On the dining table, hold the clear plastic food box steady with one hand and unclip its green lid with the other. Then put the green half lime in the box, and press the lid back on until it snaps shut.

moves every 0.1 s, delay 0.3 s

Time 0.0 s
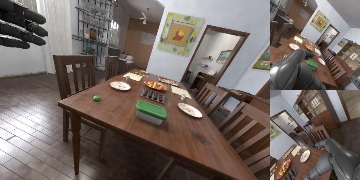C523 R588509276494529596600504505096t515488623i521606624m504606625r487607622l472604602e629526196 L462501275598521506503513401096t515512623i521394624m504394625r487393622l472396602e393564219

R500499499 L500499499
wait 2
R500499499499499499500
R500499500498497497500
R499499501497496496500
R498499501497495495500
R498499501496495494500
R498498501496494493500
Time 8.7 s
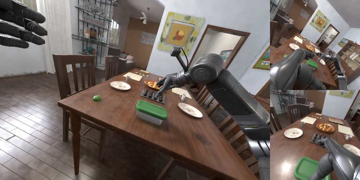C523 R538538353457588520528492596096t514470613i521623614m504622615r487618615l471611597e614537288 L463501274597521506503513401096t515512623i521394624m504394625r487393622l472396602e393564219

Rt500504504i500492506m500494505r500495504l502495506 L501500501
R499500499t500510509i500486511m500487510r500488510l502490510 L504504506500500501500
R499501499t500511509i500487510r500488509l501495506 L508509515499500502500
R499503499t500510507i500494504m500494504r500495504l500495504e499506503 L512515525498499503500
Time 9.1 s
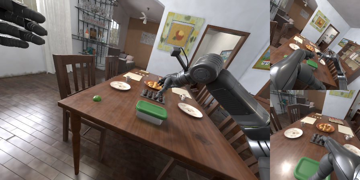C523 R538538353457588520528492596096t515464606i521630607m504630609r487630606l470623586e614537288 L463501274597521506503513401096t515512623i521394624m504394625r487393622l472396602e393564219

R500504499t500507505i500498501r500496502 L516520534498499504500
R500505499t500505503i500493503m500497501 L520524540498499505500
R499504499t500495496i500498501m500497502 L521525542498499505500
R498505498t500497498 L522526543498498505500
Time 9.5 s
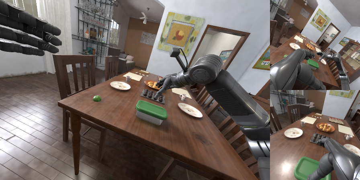C523 R538538353457588520527492596096t515473614i521617618m504619618r487618615l472615594e614538288 L465503279597523506503512401096t515512623i521394624m504394625r487393622l472396602e395564222

R498507498t500501500 L522526543498498505500
R498508499t500513505i500495502m500498500 L522526544498498505500
R498509499t500499500i500501500m500500501 L521525543497498505500
R498510499500499501500t501500500i500502499m500501500 L522526544497498505500
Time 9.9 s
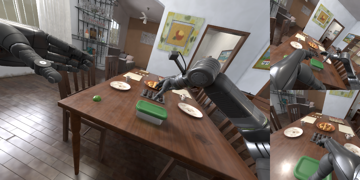C523 R538541353457588520528492596096t515475615i521614619m504616619r487616616l472612596e614539288 L474515297595531506503509400096t515512623i521394624m504394625r487393622l472396602e401565230

R499510498t500496498i500503499m500501500 L521525543498498505500
R499510498 L522525543498498505500
R498508499 L521525543498498505500
R498507499t502500500 L521525543498498505500
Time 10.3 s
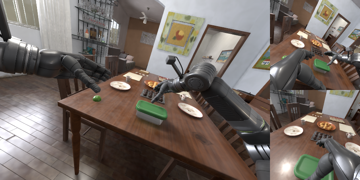C523 R537545353457588519527492596096t515479618i521614619m504615620r487616616l472612596e615541288 L483526315592538506505505400096t515512623i521394624m504394625r487393622l472396602e411565239

R498507499 L522527543498499505500e533488519
R499507498 L524530540498499505500e529482516
R499505499t500499500 L524532532498498504500e523483511
R499504499t499499500 L523534518e514492506
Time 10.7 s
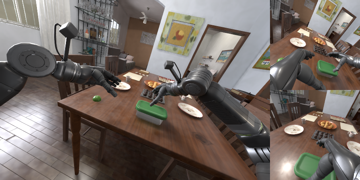C523 R537549353456588519527492596096t515479617i521615619m504616620r487616616l472612596e616543287 L491537333589544506506502400096t515512623i521394624m504394625r487393622l472396602e423563247

R499503499t498500500 L521532507500498501500e506499502
R499502498 L515526500e500502500
R499501498t499500500 L509517497e498501500
R499500499 L504507497e499500500
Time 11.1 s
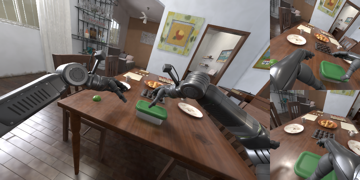C523 R536552353456588519527492596096t517479618i521615619m504616620r487616616l472612596e617543287 L500549346587549505506500400096t515512623i521394624m504394625r487393622l472396602e432558252

hold
hold
hold
hold
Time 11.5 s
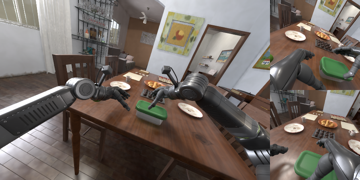C523 R536554353456588519527492596096t515479618i521615619m504616620r487616616l472612596e617544287 L506559347587550507508500400096t515512623i521394624m504394625r487393622l472396602e431558251

hold
L500498497
L499497497
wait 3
R495503499
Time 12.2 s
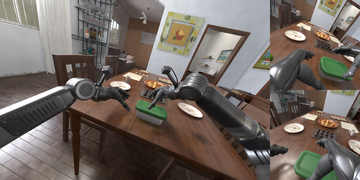C523 R536554353456588519527492596096t515479618i521615619m504616620r487616616l472612596e617544287 L506559346586550507508500400096t515512623i521394624m504394625r487393622l472396602e430558251

R490509499
R487516499500500499500
R488519499t500502502i500497502m500498502r500499501l500496503
R491519499t500505503i500495503m500495503r500496503l500495504
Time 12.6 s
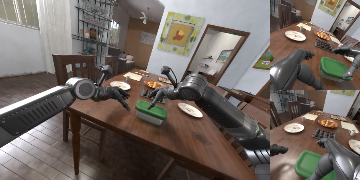C523 R535555353456588519527492596096t515479618i521615619m504616620r487616616l472612596e616544287 L506559346586550507508500400096t515512623i521394624m504394625r487393622l472396602e430558251

R496515499i500495503m500495503
R499509499t500503501i500499500m500499500r500495503
R500502499t500508502i500497501m500498500
Rt500501501i500499501m500498501
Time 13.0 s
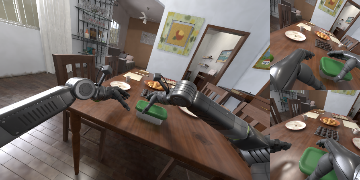C523 R531563353457588519527492596096t515481620i521611621m504613622r487614618l472609599e615545289 L506559346586550507508500400096t515512623i521394624m504394625r487393622l472396602e430558251

Rt500503501i500498501m500499501r500496502l500497502 L500499498
Rt501514503i500492502m500495501r500496502l500496503
Rt500502501i500496502m500497502r500496501
Rt500504502i500493502m500492502r500492500l500501499
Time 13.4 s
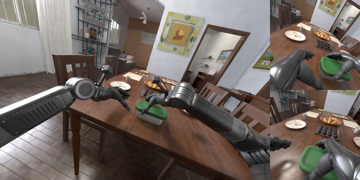C523 R531564353457588519527492596096t515486622i521609622m504610623r488610620l472607600e615546289 L506559346586550507508500400096t515512623i521394624m504394625r487393622l472396602e430558251

Rt500491498i500494502m500491502r500489500
Ri500505498m500489501r500495500
Rt500510502i500493502m500498501l500498501
Rt500530505i500483503m500496501r500495501l500497502
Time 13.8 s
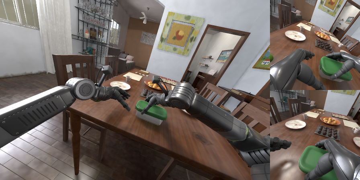C523 R531564353457588519527492596096t515491623i521604624m504606625r488604621l472605602e615546289 L506559346586550507508500400096t515512623i521394624m504394625r487393622l472396602e430558251

Rt501547502i499472503m500492500r500493501l499497502
Ri499476502m500488500l499496502
R500499499500499500500t500547501i499471500m500483499l499497502
R499499498500496500500t499545501i500470500r501493501l500498501
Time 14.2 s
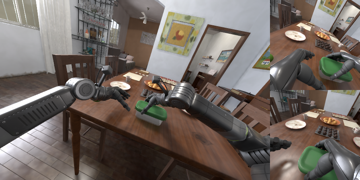C523 R531564353457588519527492596094t516491624i521599626m504599626r488598622l473602603e615546289 L506559346586550507508500400096t515512623i521394624m504394625r487393622l472396602e430558251

R498499496500492500500t498546501l500502499
R497499494500489500500t497547501i500472500m501485499l501499500
R497499493500486500500
R496499493501485500500l500501499
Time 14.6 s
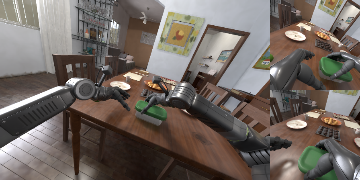C523 R531564353456588518523492597093t517491624i520599625m503598626r487597622l472601604e616546288 L506559346586550507508500400096t515512623i521394624m504394625r487393622l472396602e430558251

R496499493501485501500t496547501l499504498 L501499499
R497499494501487501500 L506503499e505498502
R498499495500489500500 L513509500e507495503
R498499496500493500500 L522517501e511494505
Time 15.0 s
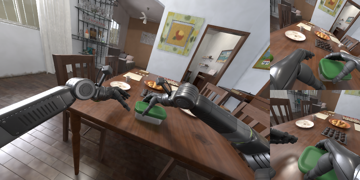C523 R529564350454588509505492600093t517491624i521599625m504598625r488597622l473602603e618547287 L506559346586550507508500400096t515512623i521394624m504394625r487393622l472396602e430558251

L529523503e517495507
Rt497546501i500472501l500499501 L532522503500500501500e521496508
L529515502e522498507
L524509500
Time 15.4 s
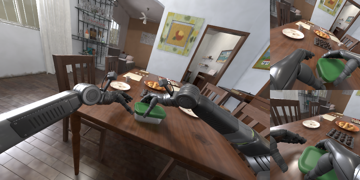C523 R528564349453588503492492599093t516491624i521599625m504598625r488598622l472605602e619548285 L512564347587550506508500400096t515512623i521394624m504394625r487393622l472396602e432556252

Rl500498501 L518505500
L510502499
Rl500497501
hold
